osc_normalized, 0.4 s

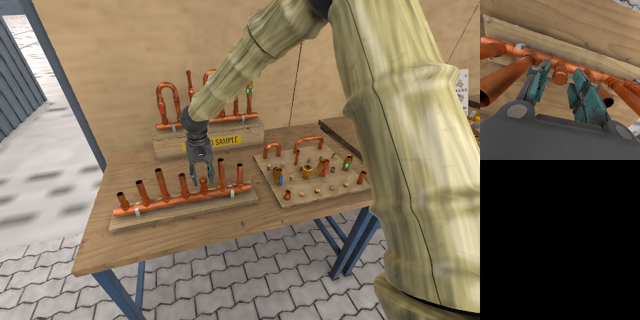R 751 -35 121, 0 0 -100, -3 100 0, 42. Base. Head -14 37. Camera 135 -21 649, 78 -19 -60, -24 -97 0

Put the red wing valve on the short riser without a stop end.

[0.004, -0.076, 0.428, 0.001, -0.003, 0.000, 0.07, 0.000, 0.000, 0.000, 0.000, 0.000]
